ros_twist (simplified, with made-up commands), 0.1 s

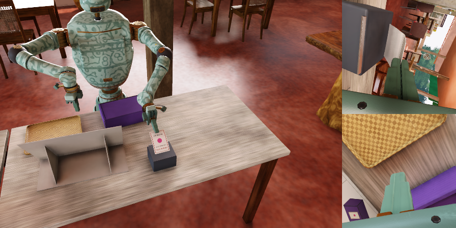R 509 -180 155, 3 1 -100, -97 24 -3, 0. L 774 202 145, 95 8 -31, 31 3 95, 0. Base. Camera 1694 27 1020, -75 20 -63, 25 97 1

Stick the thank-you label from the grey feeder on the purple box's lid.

right_twist: {linear: {x: 0.087, y: -0.088, z: 0.001}, angular: {x: 0.01, y: 0.05, z: -0.46}}
right_gripper: {position: 0.000}
left_twist: {linear: {x: 0.018, y: 0.005, z: 0.119}, angular: {x: -0.04, y: -0.15, z: -0.01}}
left_gripper: {position: 0.001}
cmd_vel: {linear: {x: 0.000, y: 0.000}, angular: {z: 0.00}}
